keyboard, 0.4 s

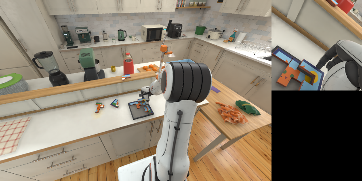R 82 689 646, -1 100 1, -29 -1 96, 51, tips 22 17 176, 21 115 178, 9 64 89, -15 61 79, -31 59 72. Base. Head -17 41. Camera 742, 0 66 75, 100 0 0

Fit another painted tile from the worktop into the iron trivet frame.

> f10 w2 k3 l1 x15
